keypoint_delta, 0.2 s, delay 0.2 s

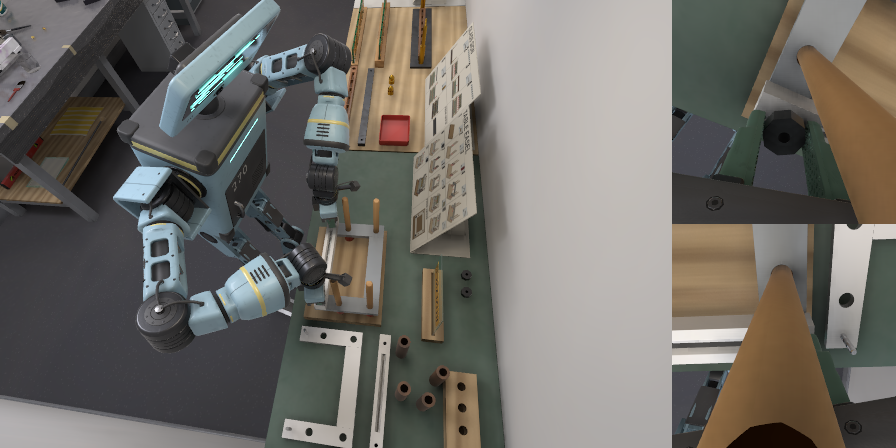R -135 943 348, 0 100 0, 7 0 -100, 31. L -103 944 596, 0 100 0, 7 0 -100, 31. Base. Camera 1084, -8 85 52, 100 9 0

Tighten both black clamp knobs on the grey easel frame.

R500500500517501463482501537 L500500500483499537519499464 B500500500
